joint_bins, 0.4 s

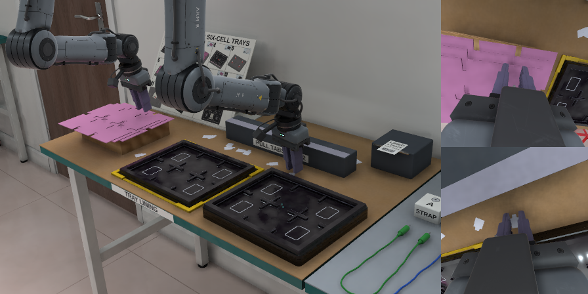R joints -15 1 -4 89 5 -66 9, 348 -236 24, 14 -2 -99, -16 -99 0, 17. L joints -31 -10 17 114 -12 -69 -8, 268 299 100, 20 0 -98, 0 -100 0, 24. Torso joints 652. Base. Camera -727 -1087 732, 62 66 -42, 70 -71 -7

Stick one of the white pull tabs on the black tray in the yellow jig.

126 129 127 135 129 123 128 74 128 128 128 128 128 128 128 66 128 128 128 128
